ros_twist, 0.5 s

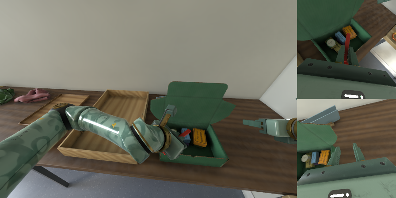R 530 -365 189, 74 9 -66, 13 -99 0, 39. L 435 -68 167, 52 -56 -65, -74 -68 0, 13. Base. Head 8 37. Camera 207 13 503, 79 12 -60, 15 -99 0

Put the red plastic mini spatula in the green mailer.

right_twist: {linear: {x: 0.000, y: -0.001, z: 0.000}, angular: {x: 0.00, y: 0.00, z: 0.00}}
right_gripper: {position: 0.039}
left_twist: {linear: {x: 0.000, y: -0.001, z: 0.000}, angular: {x: 0.00, y: 0.00, z: 0.00}}
left_gripper: {position: 0.009}
cmd_vel: {linear: {x: 0.030, y: -0.218}, angular: {z: 0.239}}
head: {pan: 0.00, tilt: 0.00}
